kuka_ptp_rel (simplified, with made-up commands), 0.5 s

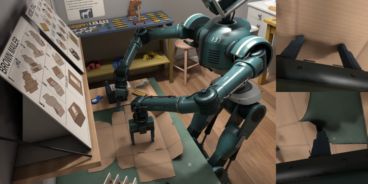R joints 82 40 -102 86 80 -48 66, 567 -160 44, 32 27 -91, -21 -92 -34, 0. L joints 77 21 -96 71 81 -77 -51, 533 105 15, 1 1 -100, -97 23 0, 82. Torso joints 370. Base. Camera 850 1035 884, -28 -81 -52, -93 37 -9

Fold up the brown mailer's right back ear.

R: PTP_REL {A1 0.87, A2 -8.59, A3 1.62, A4 -4.18, A5 -1.60, A6 -3.04, A7 5.24}
R: GRIP(0.3)
L: PTP_REL {A1 0.05, A2 -0.07, A3 -0.03, A4 0.09, A5 -0.06, A6 -0.07, A7 0.17}
L: GRIP(82.0)
SET_base({forward 0.0, left 0.2, turn_left 0.05})
